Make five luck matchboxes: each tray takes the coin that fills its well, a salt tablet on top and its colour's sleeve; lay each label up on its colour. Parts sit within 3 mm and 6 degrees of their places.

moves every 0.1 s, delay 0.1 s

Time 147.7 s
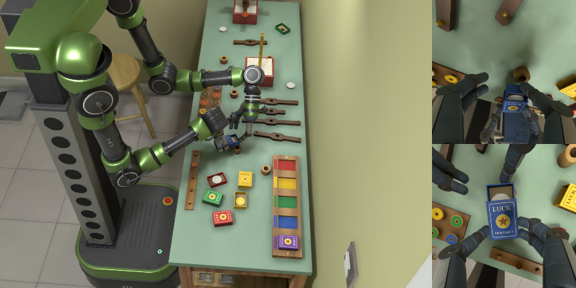C551 R507857544519598508537500407043t500469645i512530646m488530646e427821485 L523859557463592485537500407053t500536645i512466647m488466647e452818590

L482498493
hold
Lt500499501
hold
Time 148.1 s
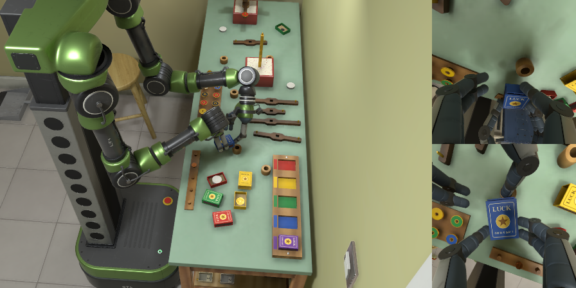C551 R507857544519598508537500407043t500469645i512530646m488530646e427821485 L519859556463592485537500407053t500536646i512466647m488466647e448819590

hold
Lt500498500
hold
R501499499 L499499500t500495500i500504500m500504500
R504498493500501500500 L508498503t500496499i500503500m500503500
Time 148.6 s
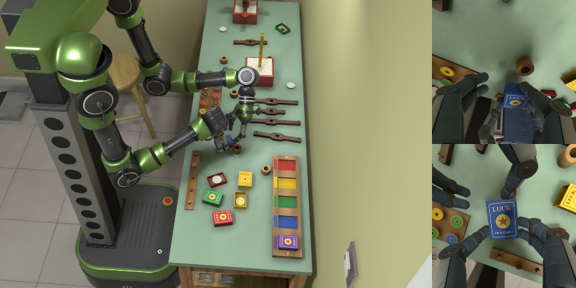C551 R507857544519598508537500407043t500469645i512530646m488530646e427821485 L519859556463592485537500407052t500535646i512466647m488466647e448819590

R510496486500503500500 L516496509t500492498i500506499m500506499
R517495475500505499500 L516491519502497500500t500489497i500509498m500509498
R524494465500506499500 L508487532504492500500t500499500i500501500m500501500
R530495454500507499500 L499486550507485499500t500503501
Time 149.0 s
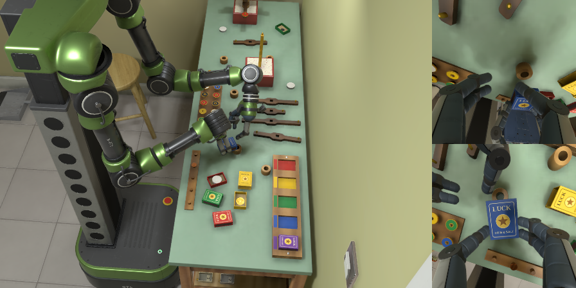C551 R512856537520598507533500406043t500469645i512530646m488530646e428821485 L523857561463592486539501408035t500526644i512474646m488474646e452818591

R536496445500509499500 L492488568510479498500
R539498440500510499500 L489492581511475498500
R541499437499511500500 L488496587512474498500
R543500437499511500500 L488499589512473498500
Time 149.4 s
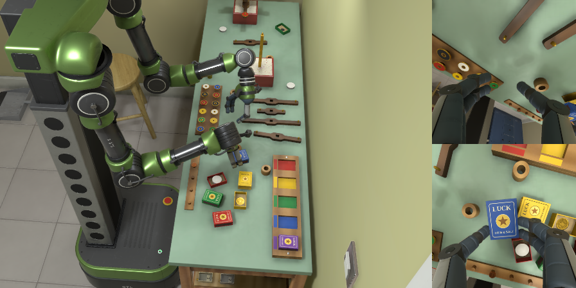C551 R524856520521598506524501403043t500469645i512530646m488530646e433820484 L521854583469594487560509420043t500531645i512470647m488470647e445820594

R543500436499510500500 L489501589512473497500
R543500436500510499500 L489502590511473497500
R542500436500510499500 L489502590511473497500
R542500436499511499500 L489502590510473497500
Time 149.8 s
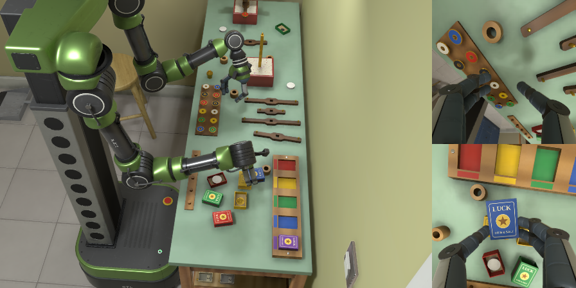C551 R537856500521598504513501401043t500469645i512530646m488530646e443819482 L519855611475596489581514443043t500531645i512470647m488470647e441820597

R542500437499511500500 L489502590510473497500
R543500437499511500500 L490502591510473496500
R542501438499510500500 L490502591509473496500
R538503443499509499500 L491501591509473496500
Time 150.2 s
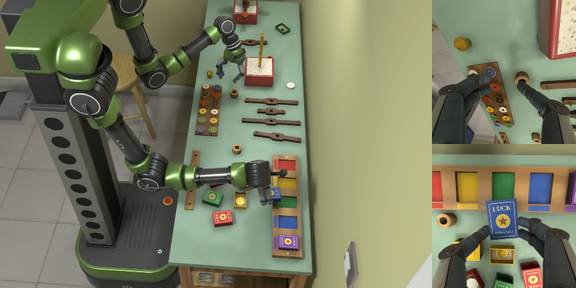C551 R551856481521598501501501400043t500469645i512530646m488530646e455815476 L516855639481598491594515470043t500531645i512470647m488470647e441820601

R532504450500508499500 L491502591508474496500
R524505462500507499500 L492501591508474496500
R517504472 L492502591507473496500
R510503483499503500500 L493501591507473496500
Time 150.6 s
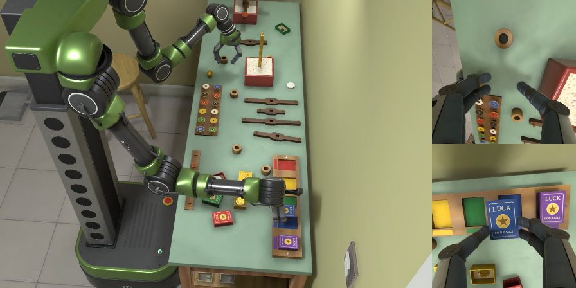C551 R561858466522598499493501400043t500469645i512530646m488530646e463811471 L514856670488599494599512502043t500531645i512470647m488470647e445818610

L493502592506473496500
L494502592506473496500
L495502591505473496500
L495502591505473496500
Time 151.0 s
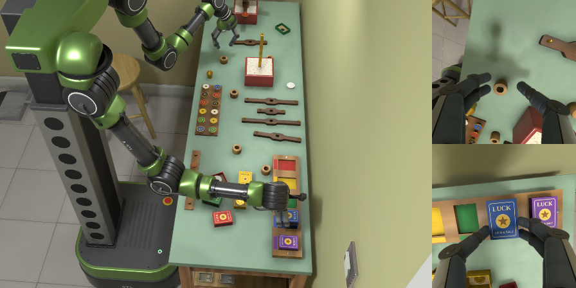C551 R562859465522598498492500400043t500469645i512530646m488530646e465810470 L512857695493600496596508528043t500531645i512470647m488470647e450813623

L496504590505473496500
L496507587504473496500
L497510582504475496500
L497511568503479496500
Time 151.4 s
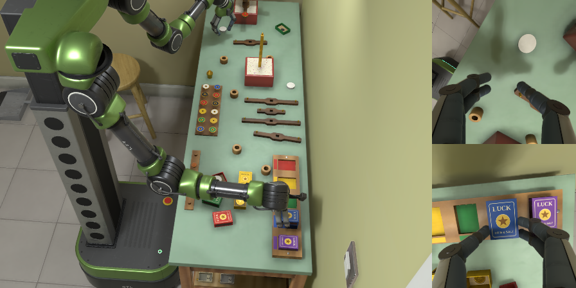C551 R562859465522598498492500400043t500469645i512530646m488530646e465810470 L511860723497600498584504554043t500531645i512470647m488470647e455804639

L498511551503485497500
L499507530502491498500
hold
L500500505
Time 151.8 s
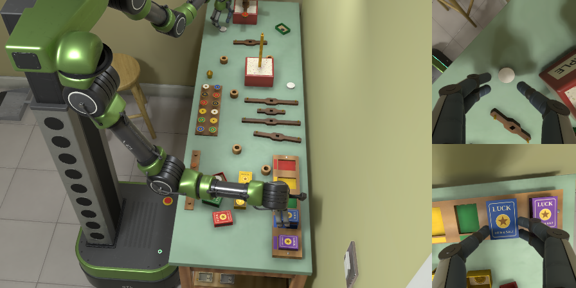C551 R562859465522598498492500400043t500469645i512530646m488530646e465810470 L511863736500600499576501565043t500531645i512470647m488470647e458797648

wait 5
R499499499
hold
hold
R499508498 L499507499t500495500i500505500m500505500
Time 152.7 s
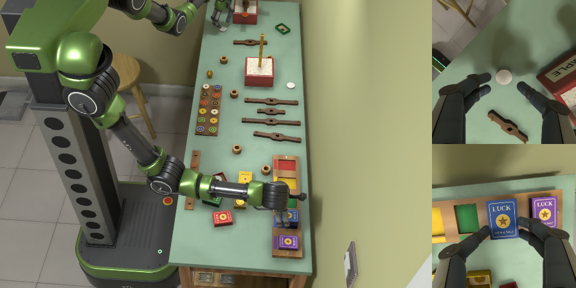C551 R562859465522598498492500400043t500469645i512530646m488530646e465810470 L511863736500600500576500565043t500531645i512470647m488470647e458796649

R499516499501500500500 L499515499
R499520499 L499518499t500495500i500505500m500505500
R499518499 L499514499t500495500i500505500m500505500
R499511499500500500500 L500508499t500495500i500505500m500505500
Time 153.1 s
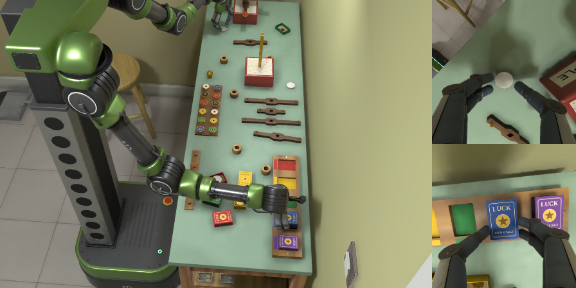C551 R562864465521598499492500400043t500469645i512530646m488530646e465810470 L511868736500600500576500565033t500525645i512476647m488476647e458796649

Lt500495500i500505500m500505500
Lt500495500i500505500m500505500
Lt500495500i500505500m500505500
Lt500495500i500505500m500505500
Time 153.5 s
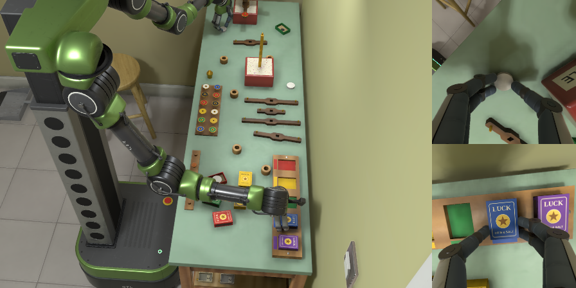C551 R561865465521598499492500400043t500469645i512530646m488530646e465810470 L511869736500600500576500565021t500519645i512481647m488481647e459795650

Lt500495500i500505500m500505500
Lt500495500i500505500m500505500
Lt500495500i500499500m500500499
Lt500498499i500502499m500502499
Lt500494497i500505498m500505498
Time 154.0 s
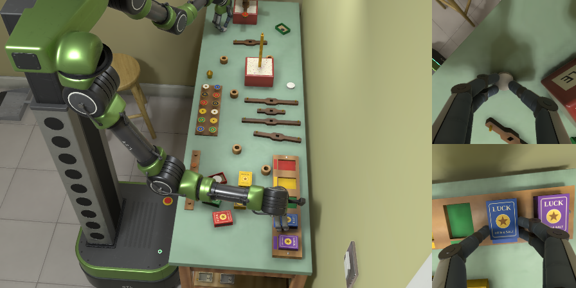C551 R561865465521598499492500400043t500469645i512530646m488530646e465810470 L511868736500600500576500565015t500515646i512483647m488483647e459795650

R499500499t500505499i500496499m500497500 L498493499t500491496i500509497m500509497
Rt500501500i500499500m500499500 L498481499
Rt500498500i500501500m500501500 L499475499
R499500499t500497500i500503500m500503500 L499479499
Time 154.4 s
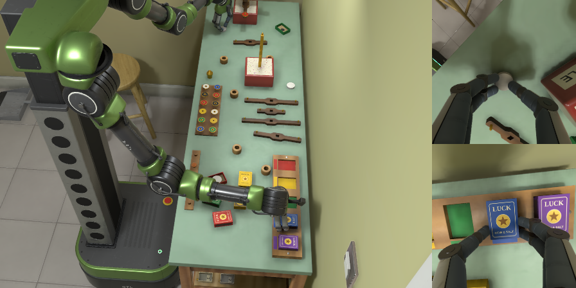C551 R561865465521598499492500400045t500469646i512531647m488531646e465810470 L511866736500600500576500565015t500516645i512483647m488484647e458796649

R499494499t500496500i500504500m500504500
R499483499t500492500i500508500m500508500
R499478499499496498500t500489500i500511500m500511500
R498481499498489495500
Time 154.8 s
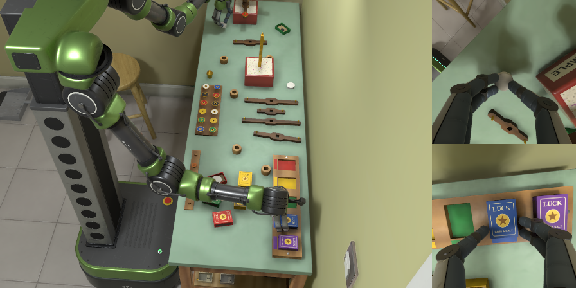C551 R562863465521598499492500400056t500463646i512536647m488536646e465810470 L511862736500600500576500565015t500516645i512483647m488484647e458796648

R496487499495479491500
R495490498491469487500
R495490498487461484500
R496488498483456483500
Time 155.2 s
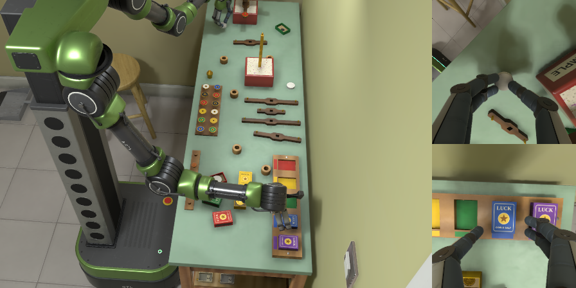C551 R561858464531595498515494401070t500456646i512543647m488543646e462811470 L511862736500600500576500565015t500516645i512483647m488484647e458796648

R496488498481455483500
R497487498478455484500
R497488499476455486500
R497490500474456488500
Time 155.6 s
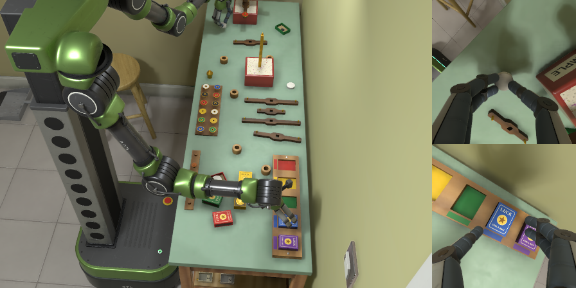C551 R561854464551586499559464427071t500455646i512543647m488543646e459812472 L511862736500600500576500565015t500516645i512483647m488484647e458796649

R497491500473456490500
R496492500471457492500
R494494500470457495500
R492496501469457499500
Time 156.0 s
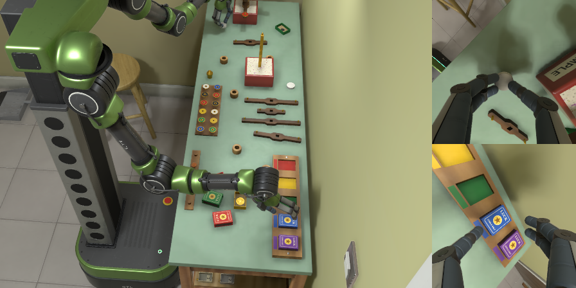C551 R560852464559581499576444468071t500455646i512543647m488543646e457814475 L511862736500600500576500565015t500516645i512483647m488484647e458796649

R489497502470457502500
R485498502470457506500
R480500503471457510500
R476502503472457513500
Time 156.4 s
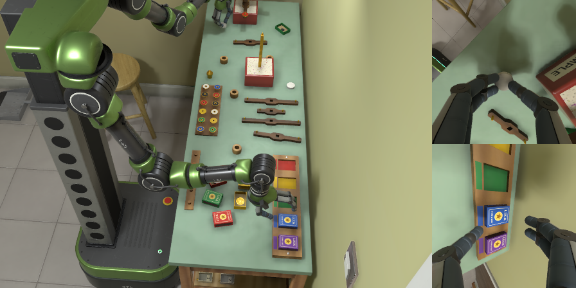C551 R557851465557582500579444524071t500455646i512543647m488543646e455815478 L511862736500600500576500565015t500516645i512483647m488484647e458796648

R471504504474457517500
R466506504477457520500
R460507504480457523500
R456509504483457525500
